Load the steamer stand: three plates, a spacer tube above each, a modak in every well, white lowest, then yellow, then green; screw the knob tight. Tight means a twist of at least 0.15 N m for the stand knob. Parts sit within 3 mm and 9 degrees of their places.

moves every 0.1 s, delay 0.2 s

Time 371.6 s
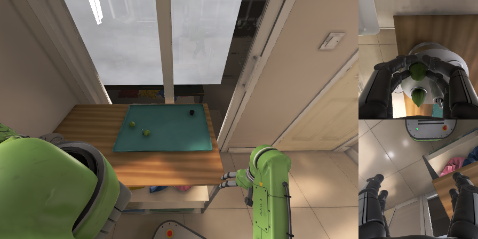C545 R563648294500600500409500542126t518426647i518574647m482574647r482426647e551614223 L329625323496600499502501600007t518513643i518490642m482477646r482523646e399584291 E525546

Lt500512504i500495502m500496500r500504500
Li500493503
Lt500511502i500493502
Lt500507500i500493502m500496499r500504499
Li500493502m500496500r500504500
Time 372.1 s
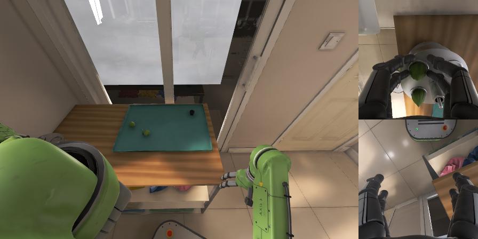C545 R563648294500600500409500542126t518426647i518574647m482574647r482426647e551614223 L329625323496600499502501600022t518524646i518485644m482474646r482526646e399584291 E525546

Li500493502m500497501r500503501
Li500494501m500499501r500501501
Li500495500
Li500495500
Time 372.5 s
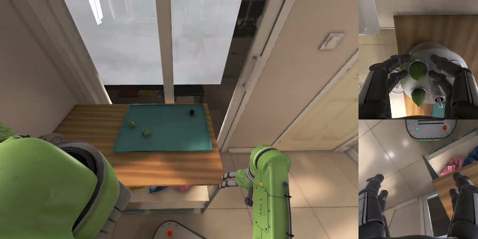C545 R563648294500600500409500542126t518426647i518574647m482574647r482426647e551614223 L329625323496600499502501600036t518529646i518477646m482470646r482530646e399584291 E525546

Li500495500
hold
hold
L501492499
